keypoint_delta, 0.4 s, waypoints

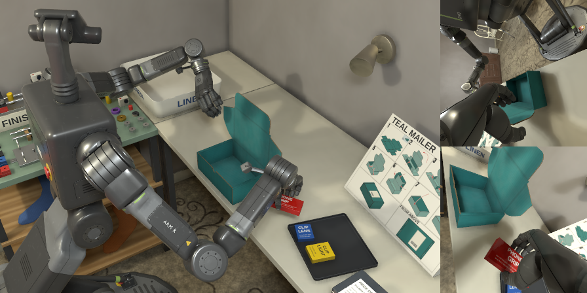R 163 1033 1102, 0 100 0, 33 0 94, 47, tips 15 14 124, 22 76 125, 4 76 125, -13 75 121, -27 72 109. L -35 957 1505, 60 79 -11, 32 -11 94, 58, tips 15 -10 124, 21 -84 125, 4 -84 125, -13 -84 122, -27 -86 110. Base. Camera 1894, -1 60 80, 100 2 0

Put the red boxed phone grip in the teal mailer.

R440494553520501510478501490t502515498i500490498m500496499r500499500l500500500 L500500500501499504499501496t500500500i500500500m500500500r500500500l500500500 B500500500
